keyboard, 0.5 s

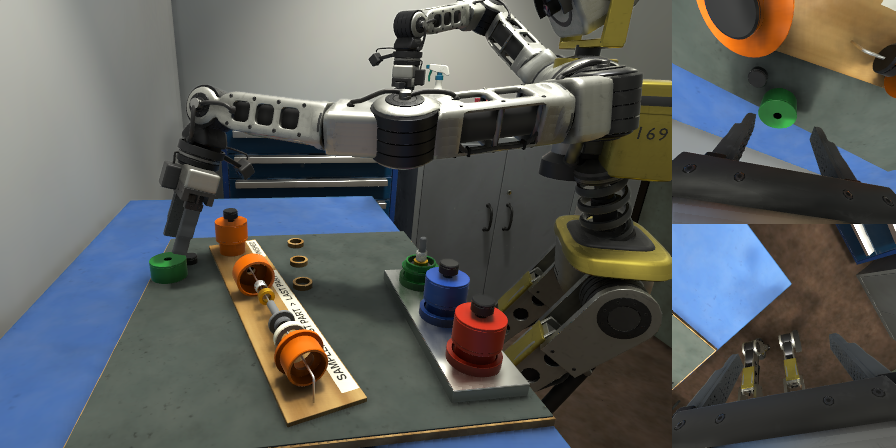R 169 125 1098, 0 100 0, 31 0 95, 110. L -246 268 630, -31 94 -17, 49 0 -87, 70. Base. Camera 1170, 1 35 94, 100 -3 0

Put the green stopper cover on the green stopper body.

L> a13 f11 w1 e1
